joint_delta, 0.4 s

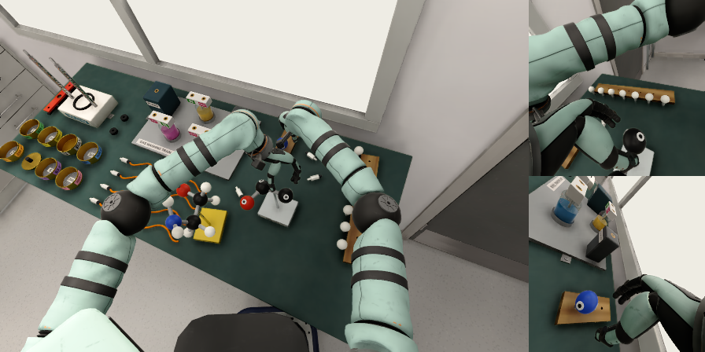R joints 71 31 -50 53 74 -65 25, 689 -155 101, 4 -9 -100, 91 41 0, 51, tips 13 8 105, 18 72 106, 3 71 105. L joints 90 13 -65 56 127 -86 29, 475 -129 178, -49 4 -87, -43 86 28, 53, tips 12 -6 104, 18 -72 105, 3 -72 105. Torso joints 290. Base. Camera 148 -155 850, 46 10 -88, -2 -99 -13

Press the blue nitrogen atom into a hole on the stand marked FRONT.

R487482506515498502560499t500500500i500500500m500500500 L478502510511500514480501t500500500i500499501m500500500 B500500500
